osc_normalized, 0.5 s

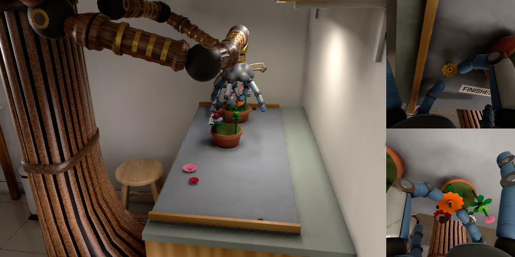R 603 183 1018, 0 -1 -100, -49 -87 1, 45, tips 0 -33 163, 121 0 174, 0 31 164, -121 0 175. L 538 533 876, 4 -12 -99, 89 -45 9, 43, tips 0 31 162, 146 0 157, 0 -32 163, -143 0 160. Base. Camera 631 -1174 1511, -15 90 -41, 99 15 -3

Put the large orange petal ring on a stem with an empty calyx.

[0.002, -0.002, 0.043, -0.003, 0.002, -0.004, 0.50, 0.000, -0.035, 0.033, 0.000, 0.000, 0.000, 0.000, 0.049, 0.014, 0.000, 0.000, 0.000, 0.000, 0.000, 0.000, 0.000, 0.000, 0.000, 0.56, 0.000, 0.000, 0.000, 0.000, 0.000, 0.000, 0.000, 0.000, 0.000, 0.000, 0.000, 0.000, 0.000, 0.000, 0.000]
